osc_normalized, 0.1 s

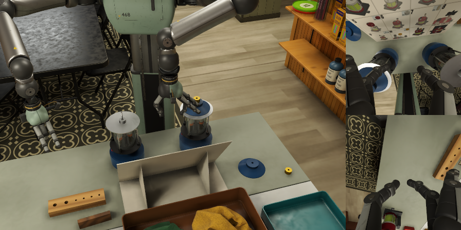R 532 -353 203, 0 0 -100, 75 66 0, 15, tips 0 -17 145, 23 96 135, 0 16 147, -23 103 129. L 452 157 283, 1 3 -100, 14 -99 -2, 61, tips 0 41 145, 23 -102 130, 0 -39 147, -23 -103 129. Base. Camera 1528 268 1146, -77 -8 -63, -8 100 -2

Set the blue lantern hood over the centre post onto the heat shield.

[0.000, 0.000, 0.000, 0.000, 0.000, 0.000, 0.76, 0.000, 0.000, 0.000, 0.000, 0.000, 0.000, 0.000, 0.000, 0.000, 0.000, 0.000, 0.000, 0.006, 0.158, -0.041, -0.002, 0.000, 0.108, 0.01, 0.000, 0.000, 0.000, 0.000, 0.000, 0.000, 0.000, 0.000, 0.000, 0.000, 0.000, 0.000, 0.000, 0.000, 0.000]
